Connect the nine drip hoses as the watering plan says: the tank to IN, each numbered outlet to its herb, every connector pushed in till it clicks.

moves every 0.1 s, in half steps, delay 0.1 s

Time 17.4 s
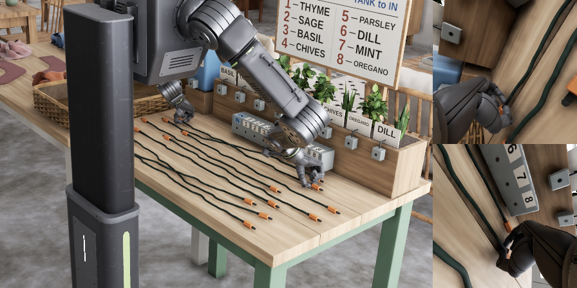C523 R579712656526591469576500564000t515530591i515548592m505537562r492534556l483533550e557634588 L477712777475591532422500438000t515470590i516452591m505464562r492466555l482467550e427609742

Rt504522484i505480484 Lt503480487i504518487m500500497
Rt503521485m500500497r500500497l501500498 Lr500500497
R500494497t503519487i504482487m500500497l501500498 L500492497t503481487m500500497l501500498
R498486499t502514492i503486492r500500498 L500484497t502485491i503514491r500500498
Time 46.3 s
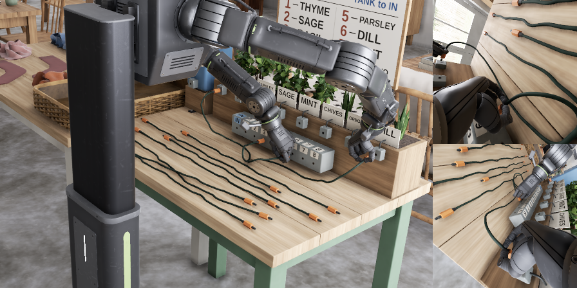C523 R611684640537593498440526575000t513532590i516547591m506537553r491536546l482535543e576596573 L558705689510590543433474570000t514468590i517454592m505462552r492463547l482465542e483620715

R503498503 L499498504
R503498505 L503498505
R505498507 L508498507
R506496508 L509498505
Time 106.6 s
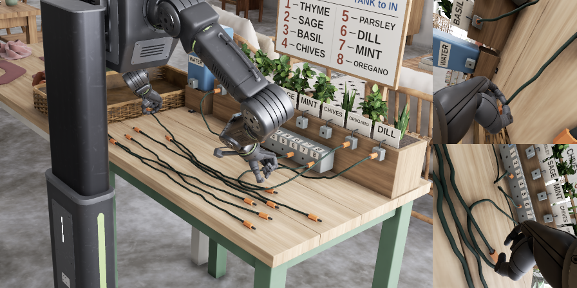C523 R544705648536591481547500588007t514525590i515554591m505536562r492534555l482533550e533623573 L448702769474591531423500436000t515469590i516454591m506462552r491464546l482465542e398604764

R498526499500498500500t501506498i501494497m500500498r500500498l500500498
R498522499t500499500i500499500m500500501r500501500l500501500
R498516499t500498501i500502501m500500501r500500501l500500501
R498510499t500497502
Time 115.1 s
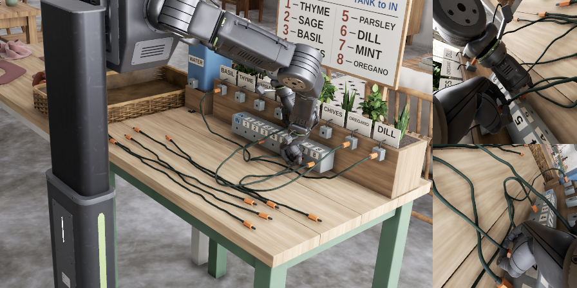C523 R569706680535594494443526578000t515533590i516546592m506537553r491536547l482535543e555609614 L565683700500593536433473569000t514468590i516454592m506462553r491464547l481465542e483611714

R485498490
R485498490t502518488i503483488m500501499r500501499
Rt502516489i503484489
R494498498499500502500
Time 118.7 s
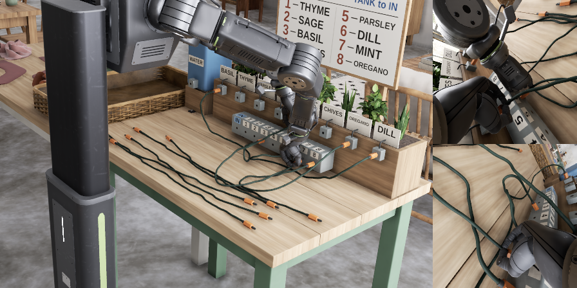C523 R568707681534594492446526580000t515533591i516546592m506538553r491537547l482535543e555609615 L565683700500593536433473569000t514468590i516454592m506462553r491464547l481465542e483611714

hold
hold
R503488505509492489500 L499496504501504496500
R503484505515482479500 L502496504502508494500
R504480508520476473500 L503494505505512491500
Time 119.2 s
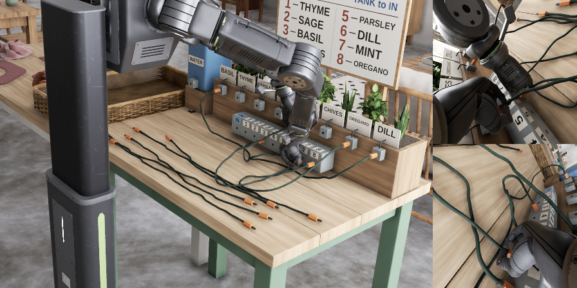C523 R568707681536593494446526580000t515533591i516546592m506538553r491537547l482535543e555608615 L565683700501593536434473570000t514468590i516454592m506462553r491464547l481465542e483611715

R507482511520476473500 L505496507505512491500
R508488512515482482500 L509498511
R511492515 L510500513
R514494514 L513500516
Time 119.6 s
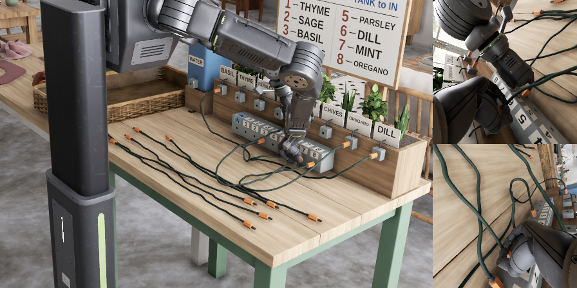C523 R569705682549587510439526574000t516533591i516546592m506538553r491537547l482535543e555607611 L566683700507592538437475573000t514468590i516454592m506462553r491464547l481465542e482611716

R517496517 L514500517
R519496518 L516500519
R519496518 L515502520
R516498516
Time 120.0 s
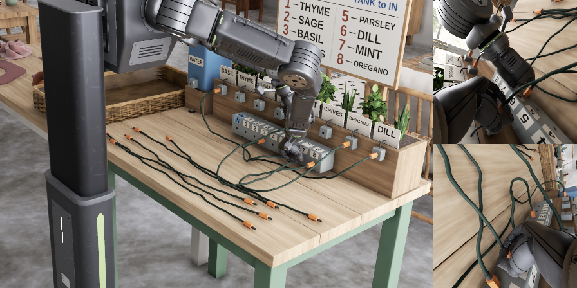C523 R570704683550586512438526574000t516532591i516546592m506538553r491537547l482535543e555607612 L568682701508592538437475574000t516468590i516454591m506462553r491464547l481465542e484611712

hold
hold
hold
hold
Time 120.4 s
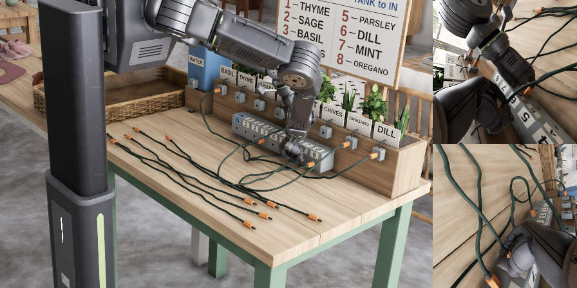C523 R570705683549586511438526574000t516532590i516546592m506538553r491537547l482535543e555607613 L568683701508592538437475574000t516468589i516454591m506462553r491464547l481465542e484611711

hold
L508500515e499508489
Le497514485
L508500515500500500500
Le499512483
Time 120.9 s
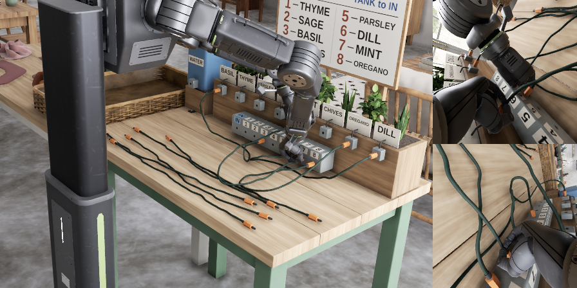C523 R570705683550586511438526574000t516532590i516546592m506538553r491537547l482535543e555607613 L568683701508592538437475574000t516468589i516454591m506462553r491464547l481465542e483612710

R511496512t502520486i504481485m500499501r500499501 L505500512t501481488i503517487m500500501l501500501
R506496508t500509494i502492493m500499504r500498503l501498502 L501502508t500492495i501507494m500501504r500502503l501501503
R502496507t498496499i499504498m500498508r500499505l500499504 L499502507t498504500i499495499m500500505r500501505l501502506
R499498504t498492500i497508500m500499507r500499505l500499504 L496500505t498508501i498492500m500501507r500502506l501502506
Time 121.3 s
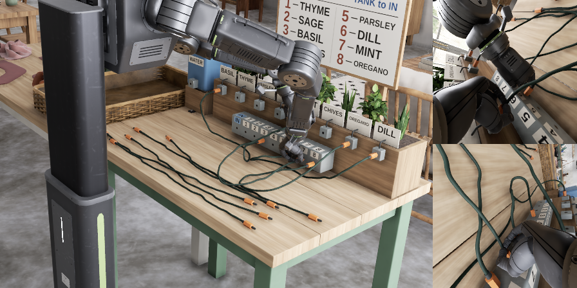C523 R571704683550586512438526574000t517532590i518547592m506537554r491536548l482535543e556607612 L568683701508592538438475574000t516468589i516454591m506463554r491464548l482466543e482615709

R496498502t497491501i495509501m500500505l500499503 L495496503t498508502i499491502
R494494498t498492501i497507501l500500501 L493494499t498507502i498492503m500500504r500501503l500500502
R487486494t499498500i497505500r500500502l500500501 L486488491t499503501i500498501
R479480488t500501500l500500501 L479480485t500499500i500501500
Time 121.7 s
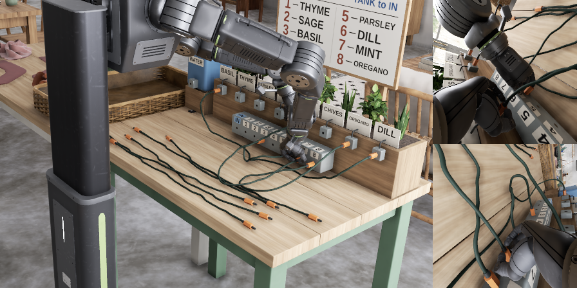C523 R571704683550586512438526574009t514523590i515554591m506537562r492535553l482533548e556607611 L568683702508592538437475574010t514476591i514445592m506464561r491466554l482468549e481617712

R472468474500504500500 L463476479500496500500r500500501
R470454461502512501500i500498500r500500501l501500501 L442476472501490498500
R467440443504520501500i500497500l501500501 L420476464501484496500e439550553
R466428429507528501500r500499501 L400474457501480496500
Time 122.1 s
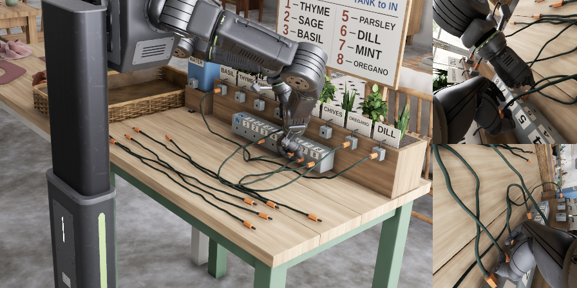C523 R567699679550586511440525576010t514524590i514557592m506537562r492535554l482533549e555606603 L563679698507592539436474572009t514476591i514445592m506463562r492467555l482467550e475621719

R472434422507534501500l500500501 L386478464500472494500
R483450421507538501500 L379486485501466493500
R495474428509540502500 L383500511501460493500
R504492433509542502500 L394512536501458493500
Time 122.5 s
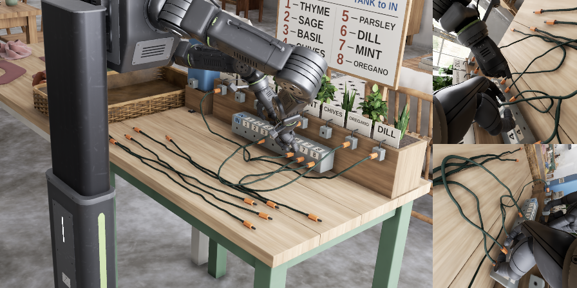C523 R563688666551586504456522587009t514524590i514555592m506537562r492534555l482533550e551603583 L544676692505591540424477561008t514475591i514445592m506463562r492466556l482467550e461631728

R509502437509542502500 L403522549502456494500
R512506437509542502500 L407524558502456494500
R512506437509542502500 L407524558504456493500
R512506437507542501500 L407524558502456491500
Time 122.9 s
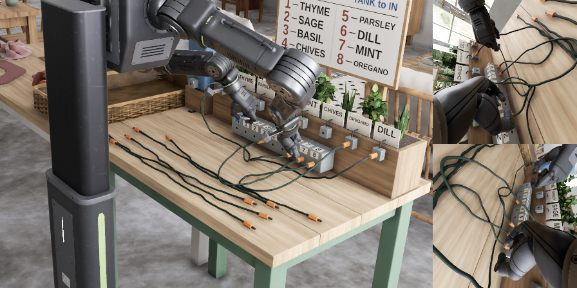C523 R564688654549587496480516597009t514524590i514555592m506537562r492534555l482533550e545602572 L526678700499591541410481538008t514475591i514445592m506463562r492466556l482467550e444638734

R510506438508544499500 L407524558502456491500
R510506438508544499500 L407526561504456493500
R510506438510542501500 L407526561504456493500
R512504437509542502500 L407526561504456493500e395518482
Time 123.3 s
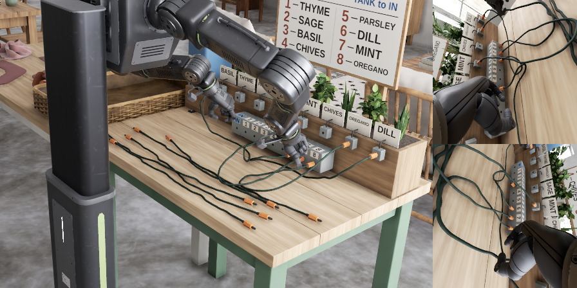C523 R567689642547588488507510599009t514524590i514555592m506537562r492534555l482533550e541601566 L509683710493591541402487512008t514475591i514445592m506463562r492466556l482467550e427642737

R512506437509542502500 L407524561505456491500e394514476
R512506437507544501500 L406524559505456491500e402504483
R512510437509542502500 L406528559505456491500
R513516438509542502500 L409536559504456493500e412494483
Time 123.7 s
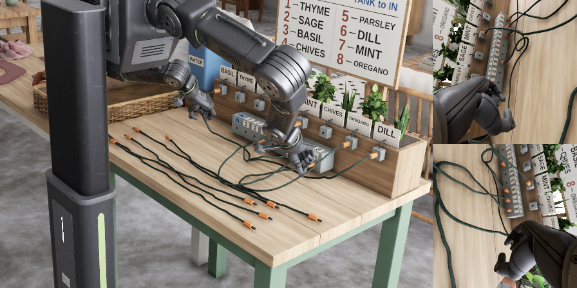C523 R569690630541589481533505594009t514524590i514555592m506537562r492534555l482533550e539598562 L493687721487591539401492485008t514475591i514445592m506463562r492466556l482467550e408644735

R513532438507540501500 L417548555504458493500e415504458
R512550439507538501500 L425564549504462493500e427508447
R508558447506532500500 L438568537502468494500
R507554461504524501500 L454562527504478495500
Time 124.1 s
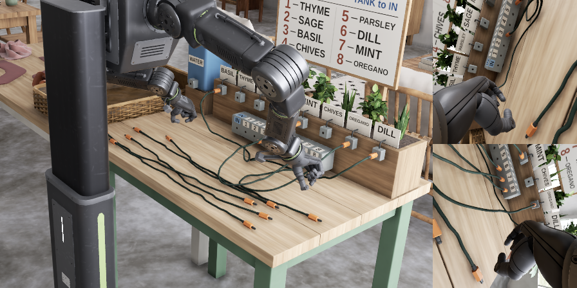C523 R572696618534591476555501583009t514524590i514555592m506537562r492534555l482533550e537598561 L477695731482591536408497460008t514475591i514445592m506463562r492466556l482467550e393643729

R504538477 L473542517503486497500
R501520490500506500500
hold
hold
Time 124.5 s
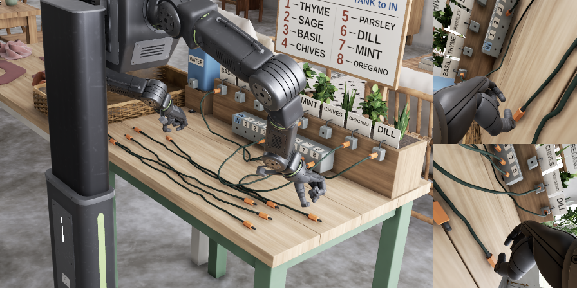C523 R573704613531592474564500577009t514524590i514555592m506537562r492534555l482533550e536603562 L471704734480591535413500450008t514475591i514445592m506463562r492466556l482467550e389644726

hold
R494506498500502500500t500502500i500498500 L495510493500504500500t500499500i500502500
R491514495500504500500t500503499i500496499 L492518488500508500500t501498499i501504498
R491518492498506499500t500501500i500498500 L492522485500508500500t501500500i500502500
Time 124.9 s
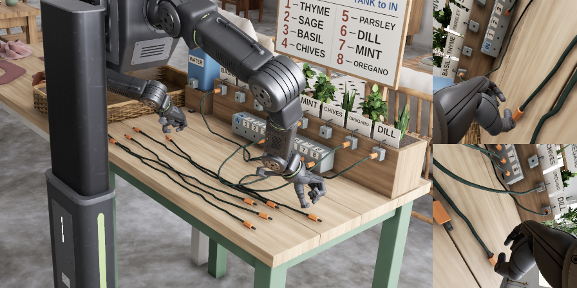C523 R572705613531591474565500576007t514525590i515554592m506537562r492534555l482533550e536604562 L471705734480591536413500451007t514475591i515446592m506463562r492466556l482467550e389644725

R490518494498506499500t500502499i500497499 L492520488500508500500t500498499i500503499
R491518495t501507497i501493497m500500497r500500498l500500498 L493520489t500494497i501507497m500500498r500500498l500499498
R493520496500504500500t500500501i500501500m499500500r500501500l501500500 L492522494500504500500t499500500i500499500m499500500r500499500l500500501
R494518498m500500501r500500501l500500501e502512510 L495522496t500502501m500500501l500500501
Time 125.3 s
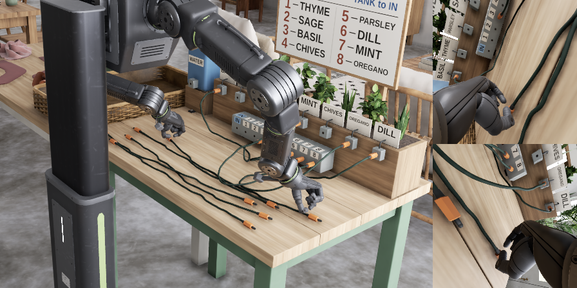C523 R571708611531591472567500574000t515530589i516548590m506537561r492534555l482533549e535606563 L470709732481591537411500455001t515471589i516452590m506463561r492466555l482467549e388644725

R497518497r500500501l500500501 L496520499t500503502r500500501
R498514499t500498500m500500501 L498516499
R499510502 L498510499
L498506499
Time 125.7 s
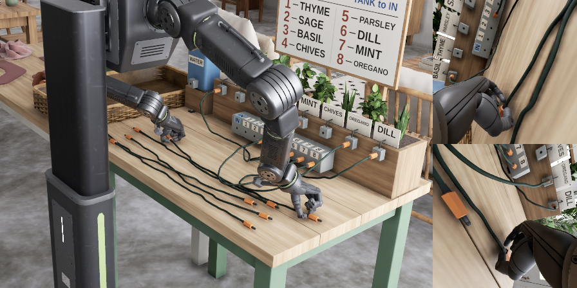C523 R571712611530591472568500573005t515527591i515553591m505537562r492534556l482533550e535609564 L470712731482591537410500456006t515474590i515447591m506463563r492466556l482467550e388644723

R497500500
R497500500 Li500500501
Rt500503500i500498500 Lt500497501i500502501
Rt500505500i500496500 Lt500495501i500504501
Lt500496500
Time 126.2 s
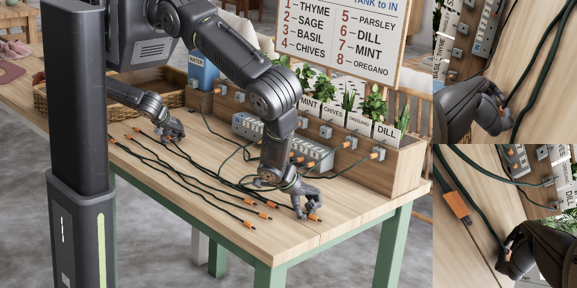C523 R571712611530591472568500573005t515527590i515552591m505537562r492534556l482533550e535610565 L470712731482591537410500456005t514473590i515448591m506463563r492466556l482467550e389645723

Ri500496500 Lt501497500i501505500
Rt500502500i500496500 Lt501497500i501505501
Rt500498500i500499500 Lt501500500i500502501
Rt501507496i501492496m500500499r500500499l500500499 Lt501493496i501507496m500500499r500500499l501500499
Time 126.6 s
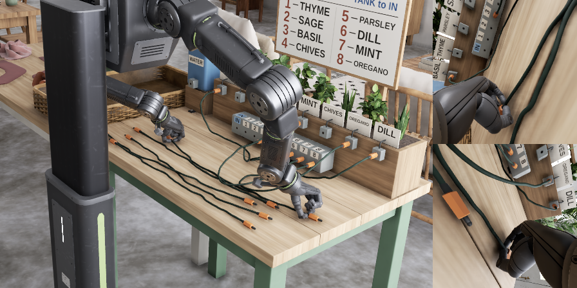C523 R571712611530591472568500573000t515531590i515549591m505537562r492534556l482533550e535609565 L470712731482591537410500456000t514469591i516452591m506463563r492466556l482467550e389645723

R498500499t502516490i503485490m500500497r500500497l500500498 Lt503484490i503515490m500500497r500500497l501500498
Rt503519488i504483488l501500498 Lt504478485i505520485
R497492500t502514492i503487492m500500497r500500498l501501498 L497496500m500500497l501500498
R497484500t501508496i502491496m500500497r500500498l501501498 L496488499m500500497r500500498l500500498
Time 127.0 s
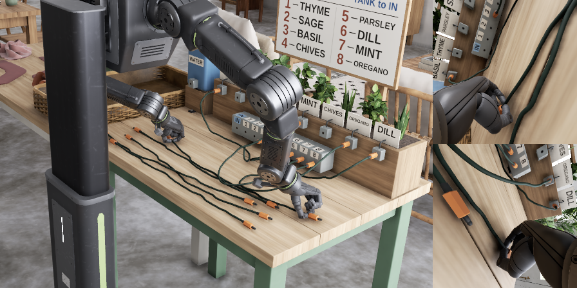C523 R571712611530591472568500573000t515533589i516547590m505537560r492534553l482533548e535610565 L470712731482591537410500456000t515468589i516453590m506463560r492466553l482467548e389645723

R495474503r500500498 L498476496t503482488i504518488r500500498
R492464506t501509495m500500497r500500498l500500498 L501466493t502486491i503514491m500500497r500500498l500500498
R485454511r500500498l500500498 L506454487t502490495i502510495r500500498
R483448514 L507448482m500500497r500500498l501499498
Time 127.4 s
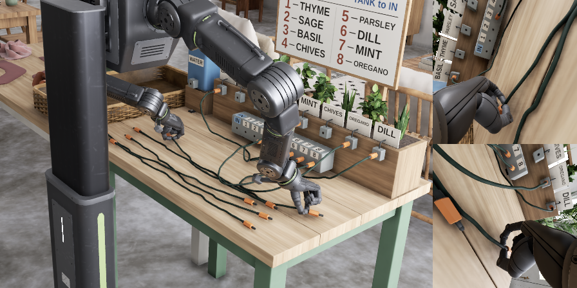C523 R570709612530591472568500573000t515532590i522545591m505537557r492534551l482534546e536607563 L470709731482591537410500456000t515468590i516453591m506463557r492466551l482467546e388644724

R485462511i495493496m500500498r500500498l500500498 L504462485t502489494i502511494r500500498
Rt502512494i495491495r500501498 Lm500500498r500499498l500499498
Rt502511494m500501498 Li502510494m500499498
Rt503509495r500501499l500501499 Lt501490494
